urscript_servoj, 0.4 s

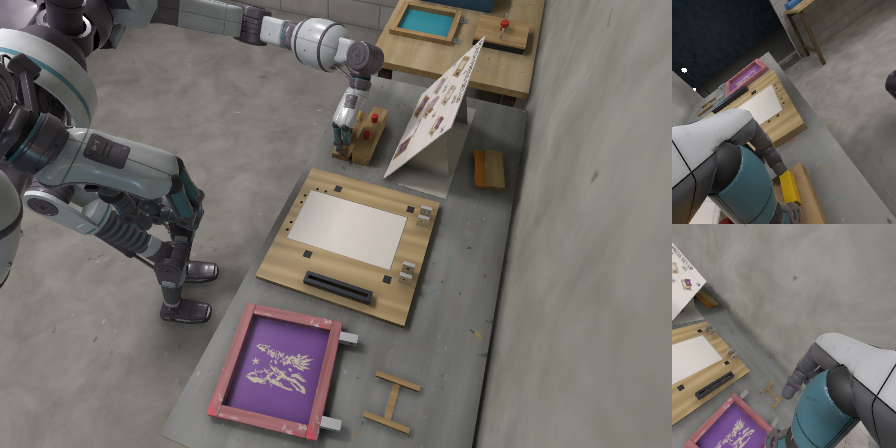R joints 32 79 48 120 90 -109 23, 442 -535 518, 0 0 -100, 100 0 0, 26, tips 22 26 153, 22 90 155, 9 54 93. L joints 76 35 -53 88 95 -84 -68, 696 95 42, 0 -5 -100, 32 95 -5, 21, tips 22 -29 153, 23 -88 154, 9 -54 84. Torso joints 461. Base. Camera 672 -872 997, 0 57 -82, 100 0 0
servoj([0.5554, 1.3826, 0.8359, 2.0937, 1.5773, -1.9096, 0.4050]) # right
rq_move(199) # right
set_thumb([0.022, 0.026, 0.153]) # right
set_index([0.022, 0.090, 0.155]) # right
set_middle([0.009, 0.054, 0.093]) # right
servoj([1.3277, 0.6177, -0.9194, 1.5373, 1.6571, -1.4581, -1.1936]) # left
rq_move(210) # left
set_thumb([0.022, -0.029, 0.153]) # left
set_index([0.023, -0.088, 0.154]) # left
set_middle([0.009, -0.054, 0.084]) # left
set_torso([0.461])
set_base([0.000, 0.000, 0.0000])

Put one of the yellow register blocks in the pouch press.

set_thumb([0.022, 0.026, 0.154]) # right
servoj([1.3609, 0.6294, -0.9212, 1.5611, 1.6831, -1.4724, -1.1609]) # left
rq_move(242) # left
set_thumb([0.023, -0.048, 0.148]) # left
set_index([0.025, -0.069, 0.150]) # left
set_middle([0.009, -0.054, 0.080]) # left
